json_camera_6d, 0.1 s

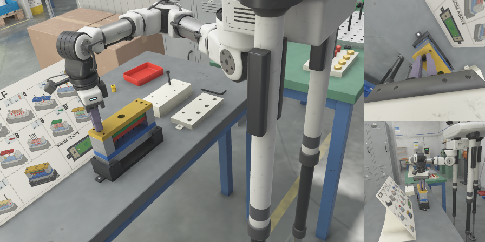R -225 9 975, 10 82 56, -44 -46 77, 12. Base. Camera 698, -10 -82 -56
{"arm": {"position": [-0.225, 0.009, 0.975], "rotation": [-0.892, 0.325, -0.315, -0.441, -0.465, 0.768], "gripper": 0.012}, "base": [0.000, 0.000, 0.000]}

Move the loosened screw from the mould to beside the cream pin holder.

{"arm": {"position": [-0.226, 0.002, 0.970], "rotation": [-0.892, 0.325, -0.315, -0.440, -0.465, 0.768], "gripper": 0.000}, "base": [0.000, 0.000, 0.000]}
